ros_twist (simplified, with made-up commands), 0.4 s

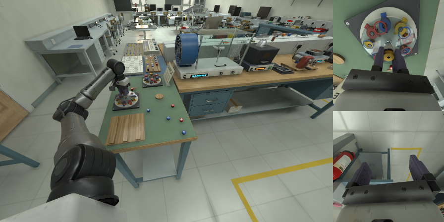R 363 -514 236, 0 0 -100, 0 100 0, 94. L 145 757 76, 0 0 -100, -77 64 0, 23. Base. Head 69 45. Camera 189 76 510, 25 67 -70, 93 -36 0

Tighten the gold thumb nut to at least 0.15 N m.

right_twist: {linear: {x: 0.000, y: 0.000, z: 0.000}, angular: {x: 0.00, y: 0.00, z: 0.00}}
right_gripper: {position: 0.094}
left_twist: {linear: {x: 0.000, y: 0.000, z: 0.000}, angular: {x: 0.00, y: 0.00, z: -2.07}}
left_gripper: {position: 0.016}
cmd_vel: {linear: {x: 0.000, y: 0.000}, angular: {z: 0.000}}
head: {pan: 0.00, tilt: 0.00}
